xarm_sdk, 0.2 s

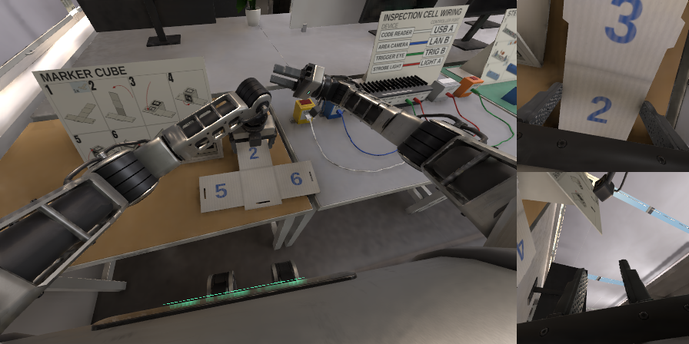R 615 -144 965, 27 94 21, -60 -1 80, 44. L 499 -55 799, 23 0 -97, 2 -100 1, 105. Base. Head -9 55. Camera 111 -11 1212, 57 -9 -82, -16 -99 0
right.set_servo_cartesian([615.4, -144.3, 965.0, 75.2, 34.2, 155.6])
right.set_gripper_position(341)
left.set_servo_cartesian([498.5, -55.1, 798.7, 179.7, -13.4, 1.4])
left.set_gripper_position(810)
base.move(0.0, 0.0, 0.0)
head.move(-9.1, 55.0)

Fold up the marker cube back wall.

right.set_servo_cartesian([615.1, -142.9, 965.0, 75.2, 34.2, 155.6])
left.set_servo_cartesian([487.2, -55.5, 828.4, 179.7, -22.6, 1.4])
left.set_gripper_position(710)
